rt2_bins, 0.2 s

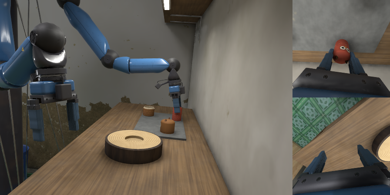R 453 -375 118, 15 -3 -99, 24 97 0, 94. L 669 295 66, 21 0 -98, 1 100 0, 46. Base. Camera 796 -844 309, -25 95 -17, 96 26 7

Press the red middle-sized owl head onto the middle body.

0 128 128 128 128 128 128 0 126 128 141 128 128 128 157 128 128 128
